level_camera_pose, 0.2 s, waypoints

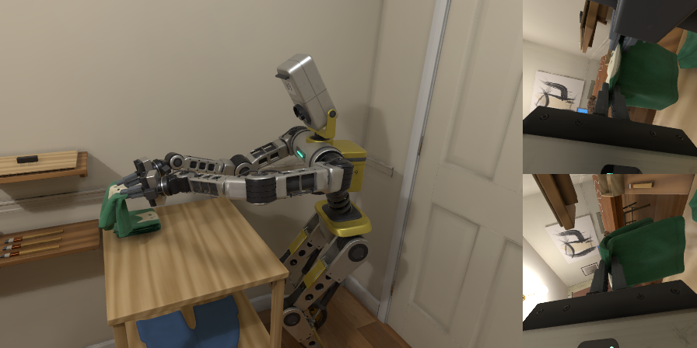R -477 487 1117, -78 24 -58, 21 97 13, 8. L -437 488 1048, -98 21 -6, 20 97 13, 6. Base. Camera 1488, 1 36 93, 100 -2 0
R381622529422524442521597513008 L391622512402521494520597513006 B500500500

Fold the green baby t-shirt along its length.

R380622529423525442522597513008 L391622512403522494521597514004
